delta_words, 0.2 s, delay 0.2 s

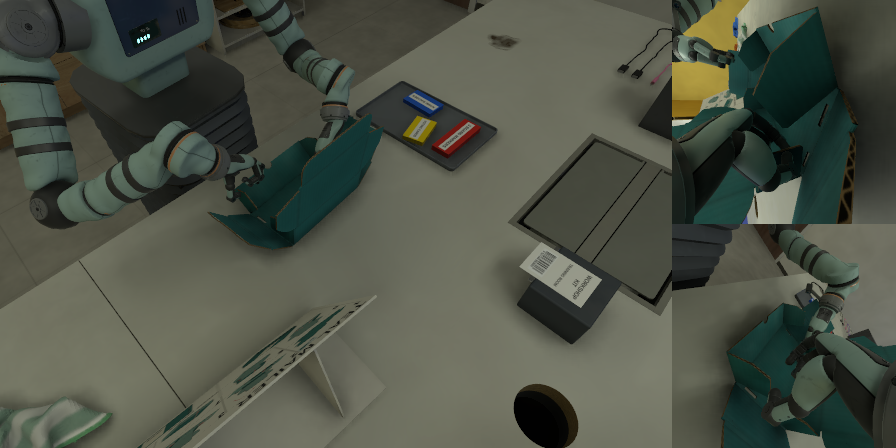R -198 635 583, 9 99 -8, 66 0 75, 24, tips 13 14 91, 13 64 92, 5 37 63. L -12 690 688, 43 83 -37, 66 -1 75, 0, tips 13 -30 91, 16 -42 92, 5 -38 50. Base. Camera 1470, -2 79 61, 100 3 0

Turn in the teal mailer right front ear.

R left 1 down 22 ccw 1 close 6t501503500i501495500m500500500 L left 1 down 11 away 1 tipaway 1 tipleft 1t506483489i503514488m500501503 B500500500
